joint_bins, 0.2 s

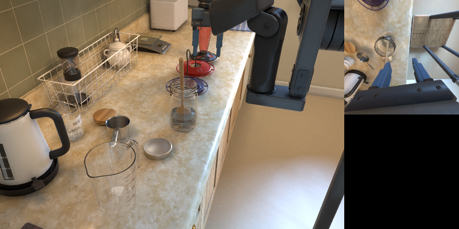R joints 88 93 -77 140 109 -89 -48, 596 -106 284, -3 17 -99, -98 -19 0, 56. Torso joints 457. Camera 419 725 621, 27 -79 -55, -95 -32 -1

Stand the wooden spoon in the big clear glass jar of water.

done
